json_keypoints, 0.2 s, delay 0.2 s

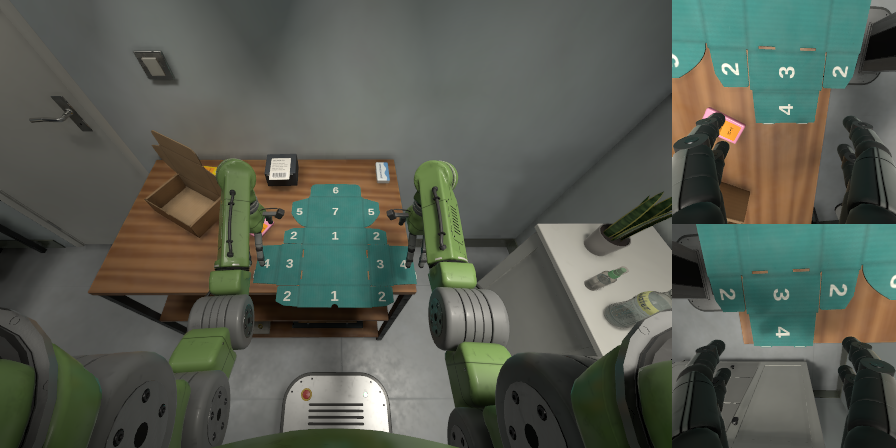R 509 -222 932, -7 0 -100, 100 -1 -7, 126, tips 18 -74 147, 18 74 147, -18 74 147, -18 -74 146. L 513 226 932, -7 0 -100, -100 1 7, 126, tips 18 74 147, 18 -74 147, -18 -74 147, -18 74 147. Base. Head 0 56. Camera 104 0 1632, 56 0 -83, 0 -100 0
{"right": {"points": [517.4, -222.2, 1051.5, 436.4, -221.1, 936.7, 582.1, -222.6, 926.8], "thumb": [18.4, -74.0, 146.7], "index": [18.4, 73.5, 146.6], "middle": [-18.4, 73.5, 146.6], "ring": [-18.4, -73.7, 146.5]}, "left": {"points": [521.4, 226.2, 1052.0, 440.0, 227.1, 937.4, 585.8, 225.8, 927.1], "thumb": [18.4, 74.0, 146.6], "index": [18.4, -74.1, 146.5], "middle": [-18.4, -74.1, 146.5], "ring": [-18.4, 74.1, 146.5]}, "base": [0.0, 0.0, 0.000], "head": [0.002, 0.980]}

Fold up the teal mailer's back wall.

{"right": {"points": [517.6, -222.1, 1012.2, 436.5, -221.0, 897.5, 582.3, -222.4, 887.5], "thumb": [18.4, -73.9, 146.8], "index": [18.4, 73.6, 146.3], "middle": [-18.4, 73.6, 146.3], "ring": [-18.4, -73.7, 146.3]}, "left": {"points": [522.6, 226.4, 1013.3, 441.2, 227.2, 898.8, 586.9, 225.9, 888.4]}, "base": [0.1, 0.1, 0.000], "head": [0.003, 0.980]}
